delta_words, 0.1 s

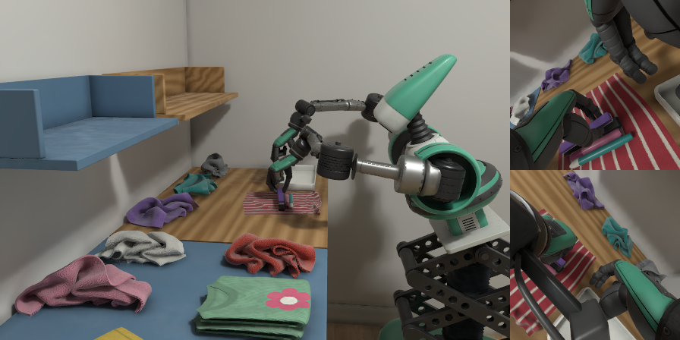R 119 405 1786, 17 99 1, -98 17 -10, 30, tips 15 24 124, 24 69 125, 7 69 125, -10 41 66, -21 39 60. L 86 471 1667, -1 100 0, 100 1 -2, 13, tips 15 -32 124, 24 -60 125, 7 -60 125, -10 -42 56, -22 -42 51. Base. Camera 511, 0 23 97, 100 0 0

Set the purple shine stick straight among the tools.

R right 0 close 1t500500500i500500500m500500500r500500500l500500500 L right 3 down 1 tipright 1 close 13t501485495i499506498m499507497r500501501l500500500 B500500500
